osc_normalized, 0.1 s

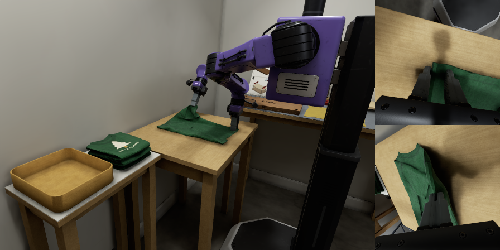R 575 -198 814, 0 54 -84, -1 -84 -54, 3. L 325 -188 734, 0 5 -100, -5 100 5, 28. Base. Camera -11 920 1149, 46 -82 -34, -87 -50 4

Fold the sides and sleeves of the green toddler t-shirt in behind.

[0.000, 0.000, 0.000, 0.000, 0.000, 0.000, 0.90, 0.002, 0.008, 0.000, 0.000, 0.000, 0.000, 0.46, 0.000, 0.000, 0.000]
